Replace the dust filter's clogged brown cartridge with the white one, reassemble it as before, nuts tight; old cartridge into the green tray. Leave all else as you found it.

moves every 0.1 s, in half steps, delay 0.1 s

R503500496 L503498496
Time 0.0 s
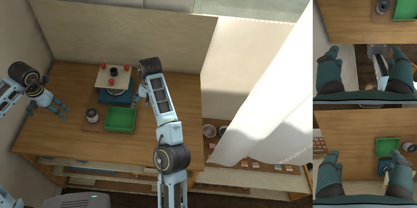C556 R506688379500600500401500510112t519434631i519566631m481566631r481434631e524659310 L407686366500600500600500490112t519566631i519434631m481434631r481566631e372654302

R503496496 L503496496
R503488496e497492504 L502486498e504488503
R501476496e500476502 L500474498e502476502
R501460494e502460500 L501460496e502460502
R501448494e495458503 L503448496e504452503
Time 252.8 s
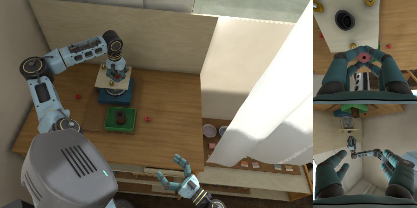C556 R526705318429500571429500429080t519452631i519548631m481548631r481452631e556690204 L466701427500600500600500491000t519503630i519493631m481493629r481503629e405649383

L457496505500418502500
L480498501500456500500
hold
hold
hold
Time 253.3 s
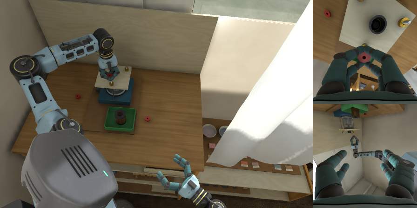C556 R527705318429500571429500429080t519452631i519548631m481548631r481452631e556690204 L459700429500600500593500536000t519503630i519493631m481493629r481503629e400644379

L500512498
L502526498
L502536498
L500536498
L501532496
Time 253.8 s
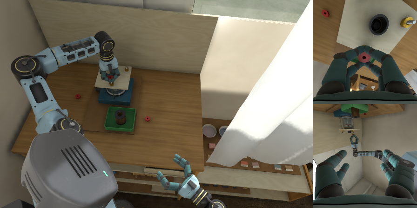C556 R526705318429500571429500429080t519452631i519548631m481548631r481452631e556690204 L459705429500600500593500536000t519503630i519493631m481493629r481503629e400644380

L499526496502508500500
L499516496502550500500
L499508496500598500500
L499502494500632500500
L499500494500646500500
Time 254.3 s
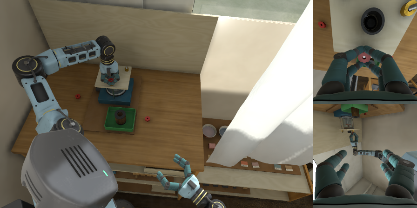C556 R526705318429500571429500429080t519452631i519548631m481548631r481452631e556690204 L459709429500600500600500503000t519502630i519493631m481493629r481504629e401645380

L499500494500650500500e498508500
L499500494500652500500
L499500494500652500500
L497500495500652500500
L497500495500652500500
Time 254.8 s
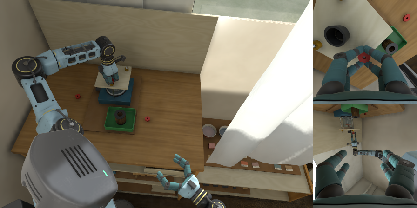C556 R526705318429500571429500429080t519452631i519548631m481548631r481452631e556690204 L459710429500600500548500412000t519502630i519493631m481493629r481504629e400645380

L497500495500652500500
L497500495500652500500
L496500497500652502500
L498500498500652502500
L498500498500652502500
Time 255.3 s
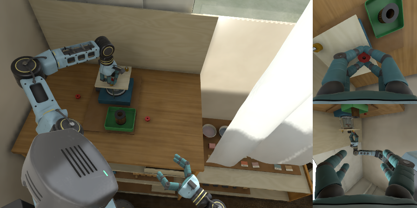C556 R526705318429500571429500429080t519452631i519548631m481548631r481452631e556690204 L458710429500600500443500418000t519502630i519493631m481493629r481504629e400645379

L498500498500652500500
L498500498500654500500
L498500498500654500500
L498500498500652500500
L500500498502652500500e503510505
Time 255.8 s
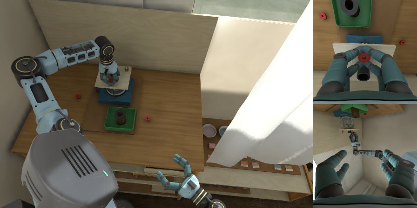C556 R526705318429500571429500429080t519452631i519548631m481548631r481452631e556690204 L458710429501600500400501504000t519502630i519493631m481493629r481504629e400645379

L500500498502652500500
L500500498502652500500
L500500498500652500500
L500500498500652500500
L501500496500652500500
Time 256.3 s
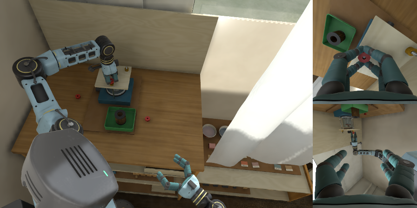C556 R526705318429500571429500429080t519452631i519548631m481548631r481452631e556690204 L458710430500600499470501595000t519502630i519493631m481493629r481504629e400646380

L501500496502652500500
L501500496502644500500
L501500496500602498500
L501500496500556498500
hold
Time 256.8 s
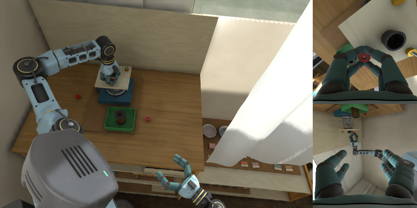C556 R526705318429500571429500429080t519452631i519548631m481548631r481452631e556690204 L459710429500600500561500579000t519502630i519493631m481493629r481504629e401646380

hold
L498498498500500500500
hold
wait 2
L498502498500498500500t499495498i500511495m500506498r500493497
L498502498500496500500t499503500i500503498m500499500r500501500
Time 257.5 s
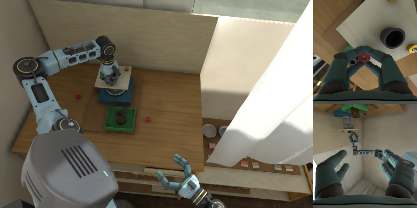C556 R526705318429500571429500429080t519452631i519548631m481548631r481452631e556690204 L459710429500600500565500576000t519502630i519493631m481493629r481504629e401646380

L499500496500494500500t499511501i500494500m500493502r500509501
L500500498500486500500t499513501i500491500m500491502r500511501
L500500498500450500500t499512501i500491501m500491502r500512502
L500500498500408500500i500492501m500494502r500510502
L499498496500374500500t500502501i500496501m500498501r500504501
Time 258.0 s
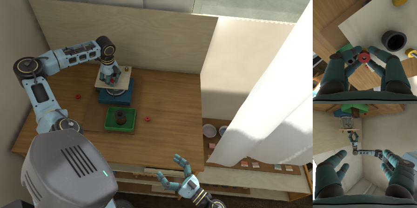C556 R526705318429500571429500429080t519452631i519548631m481548631r481452631e556690204 L459710430500600499551501586015t518516631i519485631m481485631r481515631e401647380

L499496496502356500500t500499500i500499500r500500501e498506500
L499496496502350500500i500501500r500498500
L498498498500348500500
L498500498500348500500
L498498498500348500500
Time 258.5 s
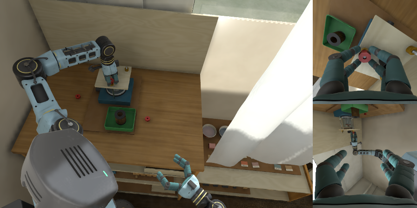C556 R526705318429500571429500429080t519452631i519548631m481548631r481452631e556690204 L459710429500600500451500587017t518516631i519483631m481483631r481516631e400647380

L501498496500348500500
L499496496500348500500
L499498496500348500500
L498496498500348500500
L498498498500348500500
